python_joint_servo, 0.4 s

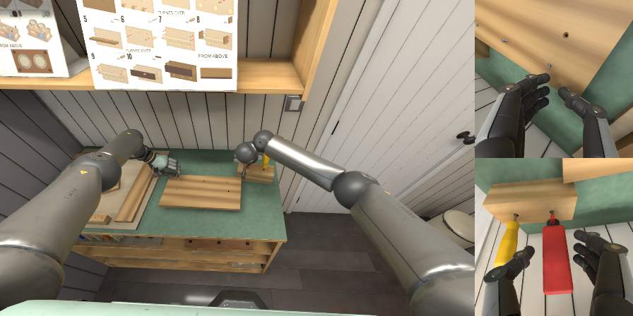R joints 61 13 -71 74 -56 -62 35, 705 -25 1031, 63 -7 -78, 11 99 0, 64, tips 0 -41 145, 23 40 146, 0 40 146, -23 40 147. L joints 71 25 -113 16 -50 51 24, 675 349 928, 12 -48 -87, -22 84 -49, 13, tips 0 16 145, 23 -15 146, 0 -14 146, -23 -14 146. Torso joints 914. Base. Head 2 47. Camera 135 4 1641, 68 3 -73, 4 -100 0
right.servo_j([1.057, 0.225, -1.233, 1.296, -0.979, -1.081, 0.613])
right.gripper.move(0.064)
right.move_thumb(0.000, -0.041, 0.145)
right.move_index(0.023, 0.040, 0.146)
right.move_middle(0.000, 0.040, 0.146)
right.move_ring(-0.023, 0.040, 0.147)
left.servo_j([1.235, 0.430, -1.979, 0.283, -0.868, 0.899, 0.415])
left.gripper.move(0.013)
left.move_thumb(0.000, 0.016, 0.145)
left.move_index(0.023, -0.015, 0.146)
left.move_middle(0.000, -0.014, 0.146)
left.move_ring(-0.023, -0.014, 0.146)
torso.move(0.914)
base.move(0.000, 0.000, 0.000)
head.move(0.040, 0.820)

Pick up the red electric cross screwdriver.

right.servo_j([1.072, 0.216, -1.295, 1.228, -0.867, -1.026, 0.547])
right.gripper.move(0.059)
right.move_thumb(0.000, -0.040, 0.145)
right.move_index(0.023, 0.038, 0.147)
right.move_middle(0.000, 0.038, 0.147)
right.move_ring(-0.023, 0.038, 0.147)
left.servo_j([1.227, 0.427, -1.991, 0.280, -0.848, 0.908, 0.431])
left.gripper.move(0.025)
left.move_thumb(0.000, 0.027, 0.148)
left.move_middle(0.000, -0.015, 0.146)
left.move_ring(-0.023, -0.015, 0.146)
head.move(0.038, 0.820)
